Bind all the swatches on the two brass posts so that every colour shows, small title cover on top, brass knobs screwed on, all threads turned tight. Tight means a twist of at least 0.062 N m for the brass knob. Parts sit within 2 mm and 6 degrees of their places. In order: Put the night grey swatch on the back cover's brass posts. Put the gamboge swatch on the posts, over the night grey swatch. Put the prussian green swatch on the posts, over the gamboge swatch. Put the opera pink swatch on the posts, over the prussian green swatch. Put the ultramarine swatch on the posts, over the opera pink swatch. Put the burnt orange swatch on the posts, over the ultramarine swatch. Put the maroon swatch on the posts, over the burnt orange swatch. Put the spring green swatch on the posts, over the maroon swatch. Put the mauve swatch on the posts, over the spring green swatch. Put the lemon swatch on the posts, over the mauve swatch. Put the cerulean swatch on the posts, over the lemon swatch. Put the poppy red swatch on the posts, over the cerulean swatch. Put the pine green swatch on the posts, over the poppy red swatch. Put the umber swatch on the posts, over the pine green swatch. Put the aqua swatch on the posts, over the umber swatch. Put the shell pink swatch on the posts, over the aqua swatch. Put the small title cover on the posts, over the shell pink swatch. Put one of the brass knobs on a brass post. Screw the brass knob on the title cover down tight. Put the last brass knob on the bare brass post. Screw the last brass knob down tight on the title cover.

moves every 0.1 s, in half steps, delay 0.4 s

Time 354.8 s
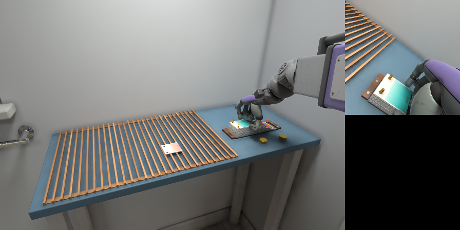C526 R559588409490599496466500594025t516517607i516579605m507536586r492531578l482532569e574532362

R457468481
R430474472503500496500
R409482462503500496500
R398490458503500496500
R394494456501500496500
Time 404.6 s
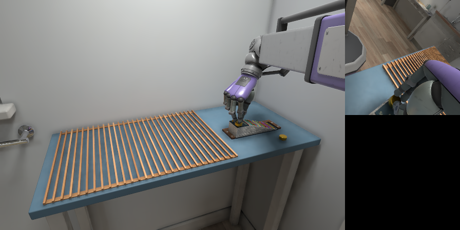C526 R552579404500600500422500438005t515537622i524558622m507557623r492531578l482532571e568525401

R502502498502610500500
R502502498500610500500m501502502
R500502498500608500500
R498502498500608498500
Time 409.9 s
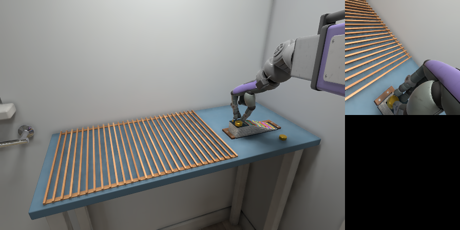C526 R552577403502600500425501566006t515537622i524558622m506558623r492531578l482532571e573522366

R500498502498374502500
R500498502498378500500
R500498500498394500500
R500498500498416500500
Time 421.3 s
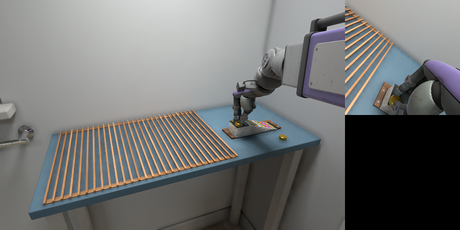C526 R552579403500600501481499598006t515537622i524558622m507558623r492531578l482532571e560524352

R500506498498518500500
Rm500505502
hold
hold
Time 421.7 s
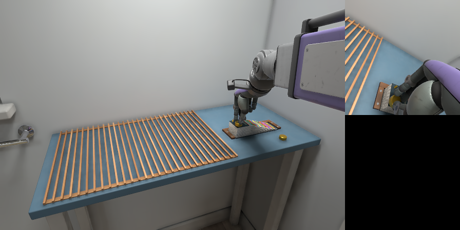C526 R552579403500600501501499600006t515537622i524558622m506558623r492531578l482532571e555524351

R502506500500508500500
R502506500500518500500
R502506500500530500500
R500506498498538502500
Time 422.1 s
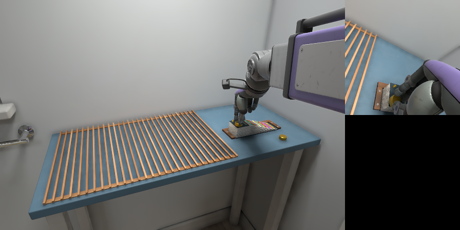C526 R551579403500600500508500600006t515537622i524558622m506558623r492531578l482532571e553523351

R500506498498536502500
R500506500500530500500
R502506500500518500500
hold
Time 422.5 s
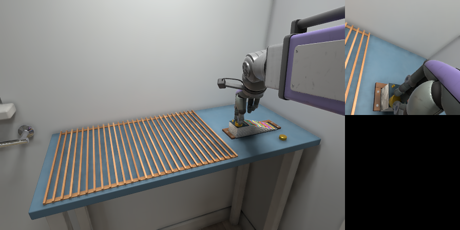C526 R551579403500600500525500597006t515537622i524558622m506558623r492531578l482532571e550524351

hold
R500504498
R500502498
R502494498
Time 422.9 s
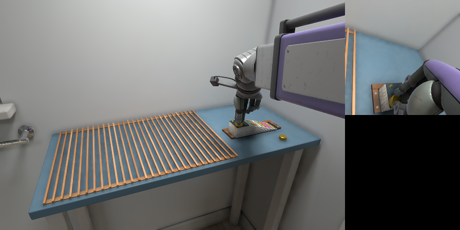C526 R551579403500600501538499592006t515537622i524558622m506558623r492531578l482532571e546524351

R502488500
hold
Rm500497499
R500498498500502500500m500496498
hold
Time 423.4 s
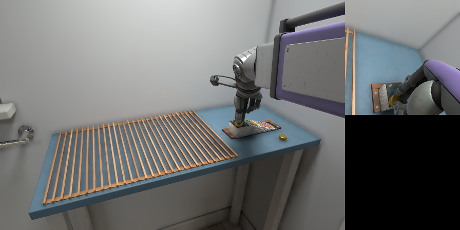C526 R551578403500600500538500592008t515537622i524558622m506562624r492531578l482532571e547523351

Rm500498499
hold
R502498500500488500500
R502496502500470500500
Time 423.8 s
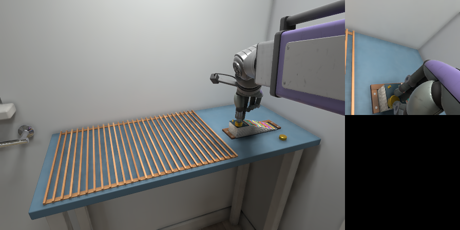C526 R551578403500600500539500592006t515537622i524558622m506559623r492531578l482532571e546522351

R504496503500450500500
R502496500500436500500
R502498500500426500500
R502496500500420502500
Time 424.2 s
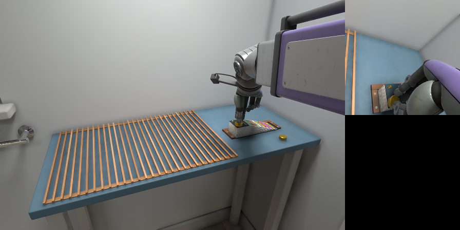C526 R551578403500600500534500594006t515537622i524558622m506558623r492531578l482532571e547522351

R502498500500414502500
R502498500500406502500
R502498498500396502500
R504498501500388502500
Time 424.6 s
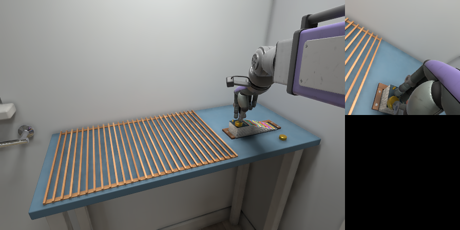C526 R551577403501600499492501600006t515537622i524558622m506558623r492531578l482532571e555522351

R504500501500392502500
R502502500500408502500
R500502498500436502500
R500500498498468502500
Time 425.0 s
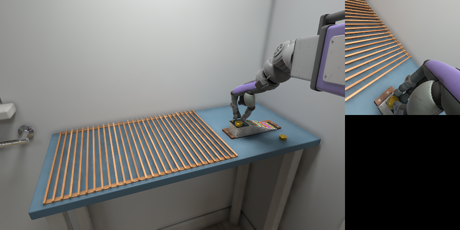C526 R552577403501600500433501574006t515537622i524558622m506558623r492531578l482532571e568522359

hold
hold
R502500498500500500500
hold
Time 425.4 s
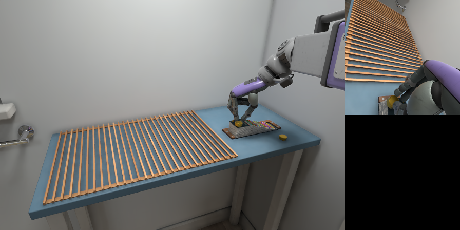C526 R552578404500600501404500528006t515537622i524558622m506558623r492531578l482532571e576523375

hold
R500504498
R500508498
R500510498
R500510498500502500500
R500506498500518500500
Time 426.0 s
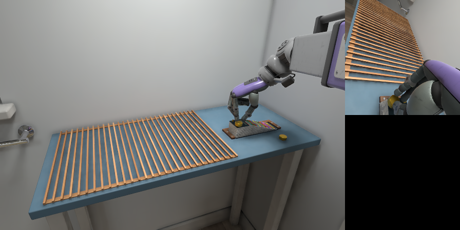C526 R552578403500600500404500527006t515537622i524558622m506558623r492531578l482532571e576523375

R500504498500534500500
R502504498500544500500m500501501
R502504498500544500500
R500504498500530500500m500502502
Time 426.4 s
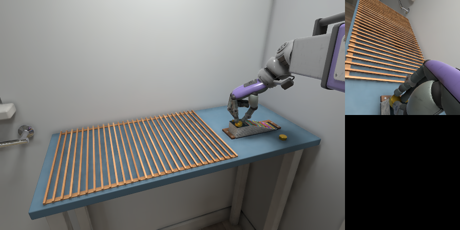C526 R552579403500600500404500528005t515537622i524558622m506557622r492531578l482532571e576524374

R500504498
hold
Rm500503502
hold
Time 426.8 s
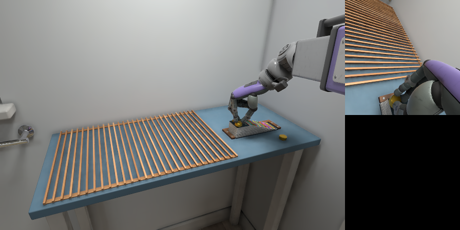C526 R552579403500600500414500550005t515537622i524558622m506557622r492531578l482532571e574524368

R502506498498510500500m500504502
R502506498498526500500
R500506498498540500500
R500506498500546498500m501504502
R500506498500538498500
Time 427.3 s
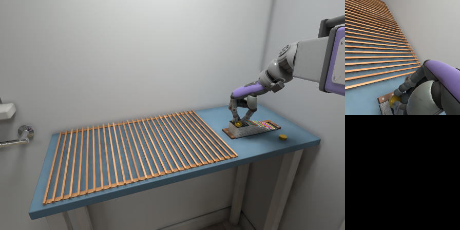C526 R552579403500600501417499555005t515537622i524558622m506557623r492531578l482532571e574524366

Rm501505502
hold
hold
R500506498498520500500m500505502
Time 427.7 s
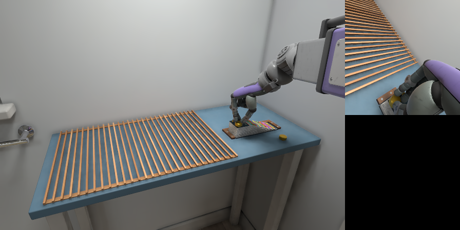C526 R552579403500600500431500572005t515537622i524558622m506557623r492531578l482532571e571524361

R500506498498538500500
R500506498498546500500
R500506500500542500500
R500506500500528500500
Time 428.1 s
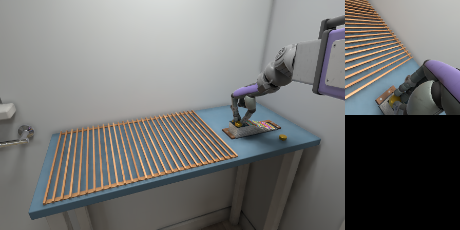C526 R552579403500600501438499578006t515537622i524558622m507558623r492531578l482532571e569524359

Rm500505502
hold
hold
R500504498498510500500
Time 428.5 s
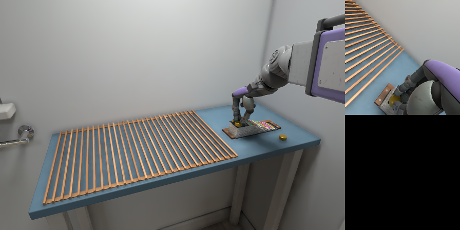C526 R552579403500600500460500592006t515537622i524558622m506558623r492531578l482532571e565524355

R500504500498522500500
R500504500500532500500m500506502
R500506500500538500500
R500506498500534500500m500506503
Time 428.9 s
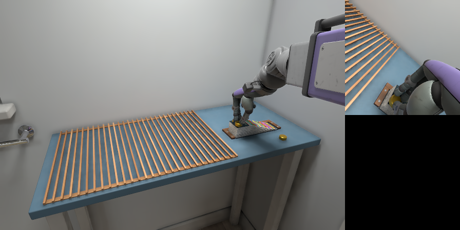C526 R552579403500600500465500594005t515537622i524558622m506557622r492531578l482532571e563524354

R500504498500528500500
R502504498500516500500m500506503
R502506500
hold
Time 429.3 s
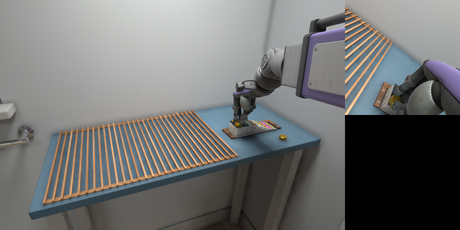C526 R552579403500600500486500599006t515537622i524558622m506558622r492531578l482532571e558524351

hold
hold
R500506500498510500500
R500506500498520500500
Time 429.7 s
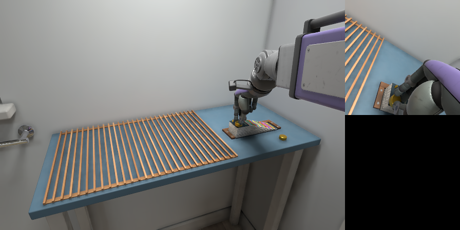C526 R552579403500600501495499600006t515537622i524558622m506558623r492531578l482532571e557524351

R500506500498532500500m500507503
R502506500500536500500
R502506500500536500500
R502506500500530500500
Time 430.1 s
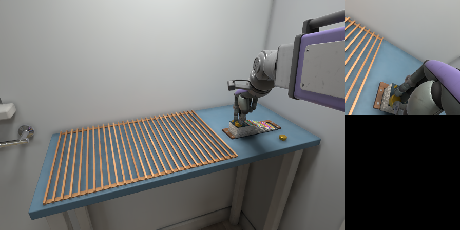C526 R552579403500600500501500600006t515537622i524558622m506558623r492531578l482532571e555524351

R502506500498518500500
Rm501508503
hold
R502506498
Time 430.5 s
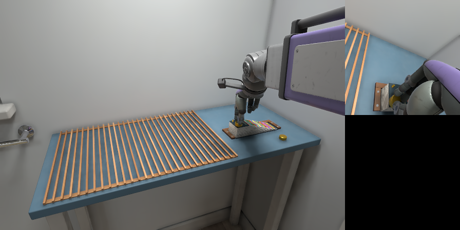C526 R552579403500600501521499598005t515537622i524558622m506557623r492531578l482532571e551524350

hold
R502506500500506500500
R502506500500514500500m500508503
R502506500500524500500
R502506500498534502500
R502506500498536502500
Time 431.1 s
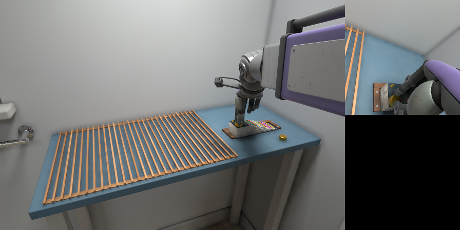C526 R552579403500600500527500596006t515537622i524558622m507558623r492531578l482532571e549524351

R500506500498534500500
R502506498500526500500m500508503
R502506498m500508503
hold
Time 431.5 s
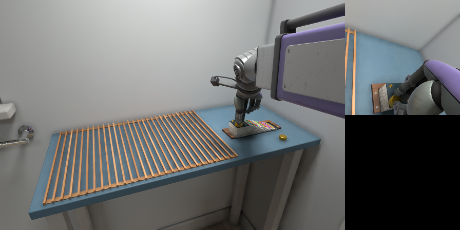C526 R551579403500600500543500590006t515537622i524558622m506558623r492531578l482532571e545524352

hold
R502504498
R502502498
R502496498
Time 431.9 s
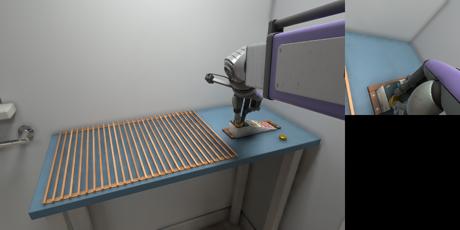C526 R551579403500600501555499584006t515537622i524558622m506559623r492531578l482532571e542524353

R502490498
R502488500m500499499
Rm500494498
Rm500494498
hold
Rm500498499
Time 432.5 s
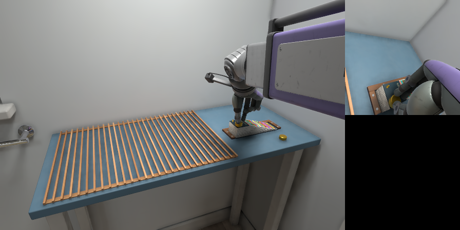C526 R551578403500600500555500583009t515537622i524558622m506565626r492531578l482532571e542523353

R502498500500488500500t500496500i500504501m500503499
R504496503500468500500t500493500i500507501m500507499
R504496503500446500500t500491500i500509501m500509500
R502498500500430500500i500506500
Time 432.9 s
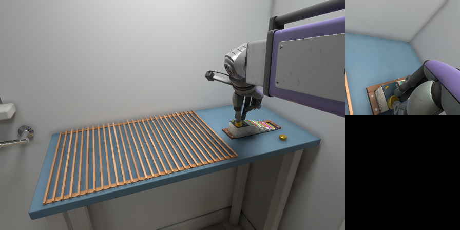C526 R551578403500600500555500583006t515537622i524558622m506559623r492531578l482532571e542522353

R502498500500424500500
R502498500500424500500
R500498500502424502500
R500498500502420502500
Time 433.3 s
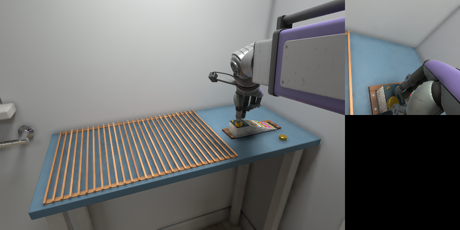C526 R552577404500600500533500594021t515529622i524566623m506566623r492531578l482532571e549522352

R500498498500412502500
R500498498500404502500
R502498498500394502500
R502500500500388502500
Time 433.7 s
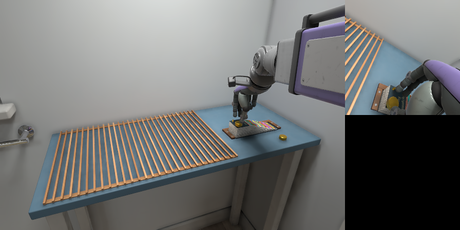C526 R552577404501600500482500598025t515527622i524568623m506568623r492531578l482532571e561522353

R502500498500394502500
R500502498498410502500
R500504498498438502500
R500508498498468502500
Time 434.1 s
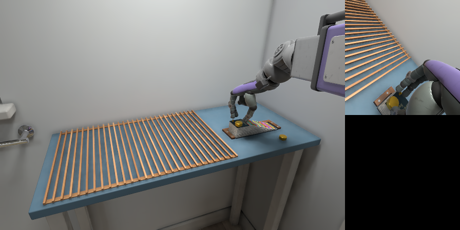C526 R552577403501600500433501574025t515527622i524568623m506568623r492531578l482532571e570522361

R500512498
R500514498
R500516498
R500514498
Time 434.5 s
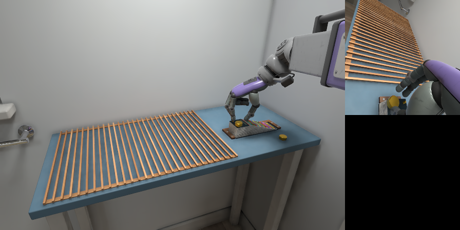C526 R552578404500600501402500520025t515527622i524568623m506568623r492531578l482532571e576523377

R500510498
hold
hold
R500498500
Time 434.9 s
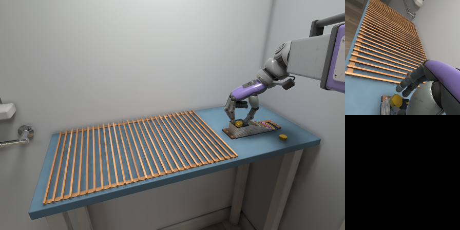C526 R552581403500600500402500518025t515527622i524568623m506568623r492531578l482532571e576526378

hold
Rt500502500m500498500
Rt500505500i500497500m500495500
R500498498m500495500
Rt500502500i500496500m500495500
Rt500499500i500496500m500499500
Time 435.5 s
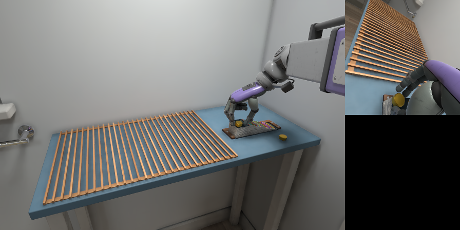C526 R552582403500600500402500518025t515527622i524568623m506568623r492531578l482532571e576527378

Ri500496500
Rt501505499i500499500m500497499l501500500
Rt502512497i499498499m500494498r500499497l501500497
Rt502513496i499497499m500493498r500499496l502499496
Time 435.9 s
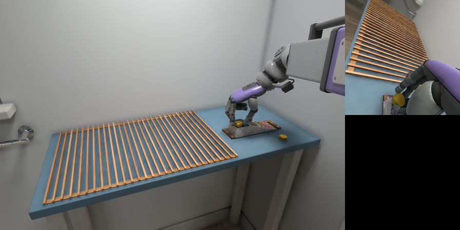C526 R552582403500600500402500518019t514530622i524565623m506564623r492531578l482532571e576527378

Ri499496499r500499496
Ri499495499r500499496l502499496
Rt501511497m499493497r500499496l501499496
Rm499492497r500499496l501499496
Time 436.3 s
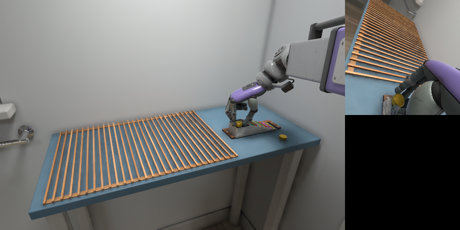C526 R552582403500600500402500518017t515531622i524564623m507563623r492531577l482532569e576527378

Rt501512496r500499496l501499496
R500498498500506500500i499494499r500499496l501500497
R500500498500516500500t501513496r500499496l500500497
R500500498500526500500r500499496
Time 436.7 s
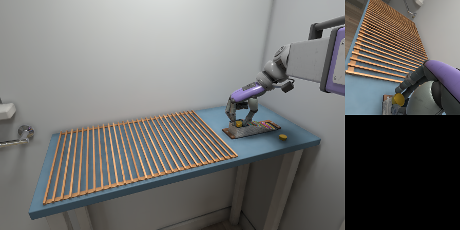C526 R552582403500600500402500518017t515531622i523564623m506563623r492529571l484530562e576527378

R500500498500536500500r500500496l500501498
R500500498500542500500t501514495m500492497
R500500498500546498500t501515495i499494498r500500497l500501499
R500500498502542498500r500500497
R500500498502534500500t502515495m500491497
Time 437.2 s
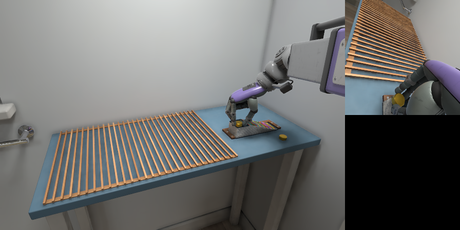C526 R552582403500600500405500530017t515531622i523563623m506563623r492528567l483530559e576527374

R500500498500524500500t503515495i499493499r499501498
R500500498500512500500
hold
hold
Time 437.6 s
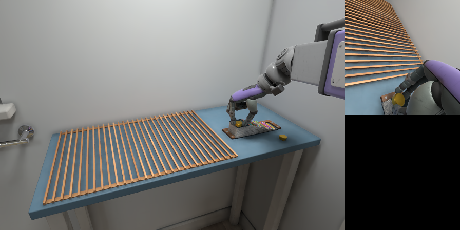C526 R552582403500600500416500554016t514531622i523563623m506563623r492528565l483531557e574526367

R500500500500512500500
R500500500500526500500
R500498500500540500500
R500500498500546500500
